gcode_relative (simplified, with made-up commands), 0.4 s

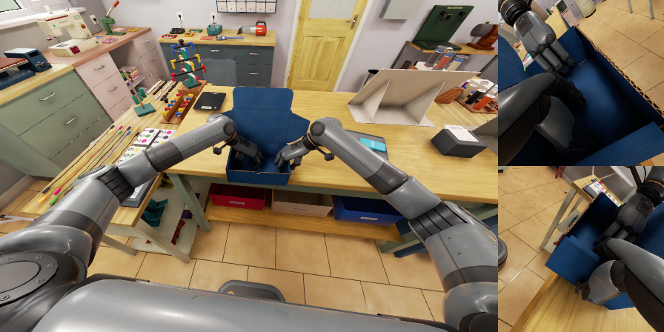R 567 -105 27, -1 -4 -100, -4 100 -4, 8, tips 17 46 120, 26 69 124, 6 70 123, -15 70 120. L 577 62 19, 0 0 -100, -7 100 0, 50, tips 15 -13 124, 27 -80 124, 6 -80 124, -16 -81 121. Base. Head 7 50. Camera 122 7 562, 64 7 -77, 11 -99 0

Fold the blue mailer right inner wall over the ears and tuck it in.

T1 G91 G1 X-0.2 Y-2.0 Z1.2 A7.0 B0.6 C0.0 S0.0
T1 M100 (thumb) 1.0 6.2 -3.2
T1 M100 (index) -0.3 -4.6 -1.4
T1 M100 (middle) 0.0 -3.5 -0.4
T1 M100 (ring) 0.3 -2.9 0.3
T2 G91 G1 X0.0 Y0.0 Z0.0 A-0.3 B0.0 C0.2 S49.9
